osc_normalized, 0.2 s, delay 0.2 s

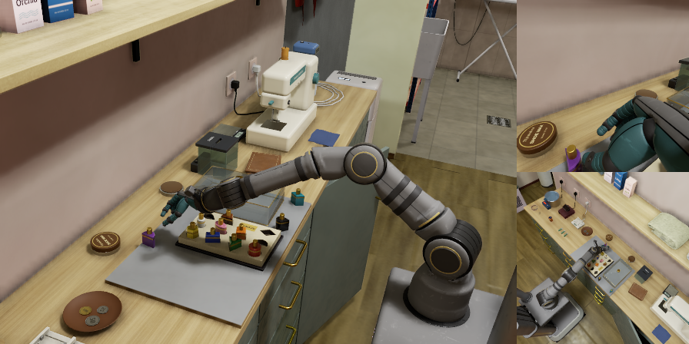R 742 51 90, 58 45 -68, 62 -79 0, 16, tips 13 20 105, 13 60 106, 6 36 62. Base. Camera 159 1012 845, 29 -83 -48, -93 -36 6

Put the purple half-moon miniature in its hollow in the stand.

[0.000, 0.000, 0.000, 0.000, 0.000, 0.000, 0.61, 0.000, 0.000, 0.000, 0.000, 0.000, 0.000, 0.000, 0.000, 0.000, 0.000, 0.000, 0.000]
